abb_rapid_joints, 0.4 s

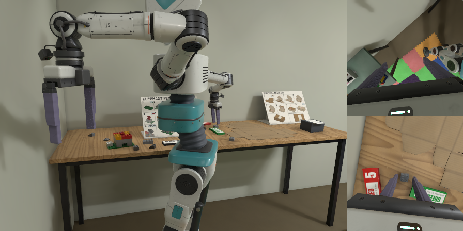R joints 103 131 -115 65 81 -71 80, -55 -775 828, -11 -9 -99, -61 79 0, 52. L joints 53 130 -55 106 113 -89 -18, 186 597 1092, 0 0 -100, 0 -100 0, 128. Torso joints 400. Base. Camera -221 1113 1257, 26 -95 -20, -96 -27 1
T_ROB_R: MoveAbsJ [102.7,131.2,-114.9,65.0,80.6,-71.1,80.4], vmax, fine, tool0;
T_ROB_R: g_MoveTo 51.6;
T_ROB_L: MoveAbsJ [53.5,130.4,-54.7,105.6,113.4,-89.3,-17.7], vmax, fine, tool0;
T_ROB_L: g_MoveTo 128.0;
Set_torso [400.1];
Set_base [0.0,0.0,0.0];

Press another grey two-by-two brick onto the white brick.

T_ROB_R: MoveAbsJ [105.3,130.5,-118.4,63.3,80.1,-69.1,80.5], vmax, fine, tool0;
